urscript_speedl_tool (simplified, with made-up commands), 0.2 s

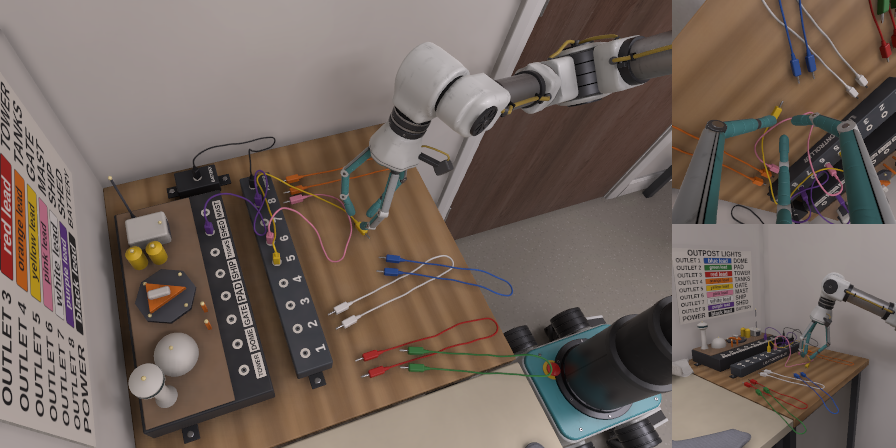R 84 747 461, -24 95 -20, -78 -31 -55, 26, tips 0 -20 199, 17 9 199, -17 10 200. Base. Camera 802, 4 86 51, 100 -5 0

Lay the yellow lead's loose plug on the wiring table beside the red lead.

speedl(in_tool([0.000, -0.006, 0.021, 0.00, 0.00, 0.00]), a=5)
rq_move(216)
set_thumb([0.000, 0.000, 0.000])
set_index([0.000, 0.000, 0.000])
set_middle([0.000, 0.000, 0.000])
set_base([0.000, 0.000, 0.00])
